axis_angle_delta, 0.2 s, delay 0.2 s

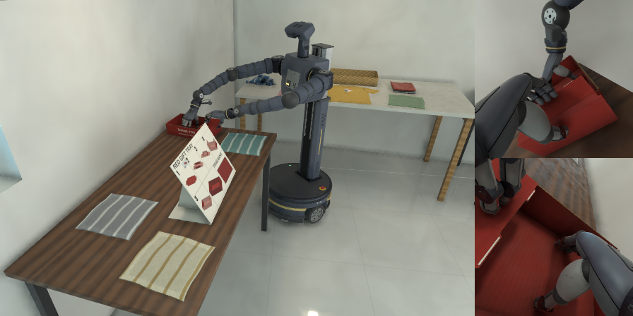R 750 -201 795, 2 1 -100, 86 51 2, 96, tips 16 -9 122, 21 104 125, 4 107 125, -12 107 122, -28 103 103. L 659 -81 859, 28 -40 -87, -50 71 -49, 55, tips 15 -12 125, 21 -82 126, 4 -82 125, -12 -82 122, -28 -85 109. Base. Camera 1477 1629 1703, -43 -75 -50, -86 51 -1

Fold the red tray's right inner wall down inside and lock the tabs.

right position: -0.1 0.0 -0.6; rotation: 0.63 -0.43 0.64 0.2; thumb: 0.2 0.1 0.1; index: 0.0 0.2 -0.1; middle: 0.0 -0.1 0.1; ring: 0.0 -0.1 0.0; little: 0.0 0.1 0.0
left position: 0.3 -0.8 -0.6; rotation: 0.77 0.64 0.01 5.0; gripper: 5.2; thumb: 0.0 -0.4 0.0; index: 0.0 0.2 0.0; middle: 0.0 0.1 0.0; ring: 0.0 0.4 0.0; little: 0.0 0.4 0.0
base: 0.0 0.0 0.0
